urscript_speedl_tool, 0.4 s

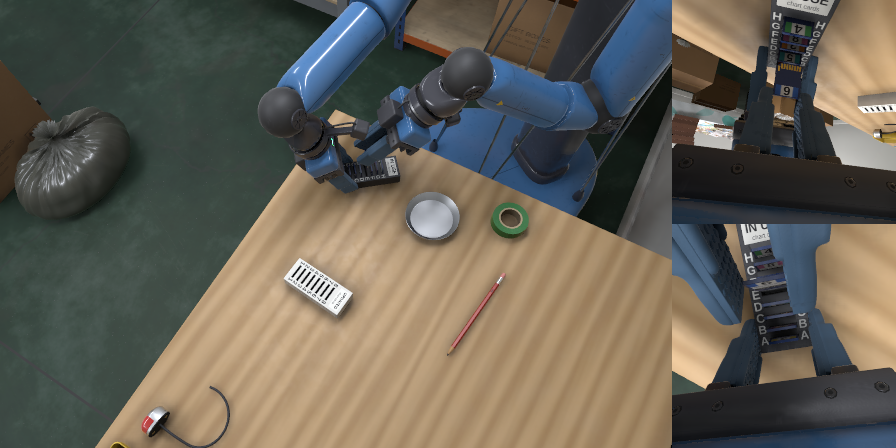R -21 854 510, 40 91 5, 15 -1 -99, 45. L 14 788 515, -67 74 -10, 14 0 -99, 23. Camera 876, -4 90 43, 100 5 0

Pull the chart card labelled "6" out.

speedl(in_tool([-0.002, 0.001, 0.001, 0.00, 0.00, 0.00]), a=5) # right
rq_move(64) # right
speedl(in_tool([0.007, 0.013, -0.010, 0.01, 0.03, -0.01]), a=5) # left
rq_move(196) # left
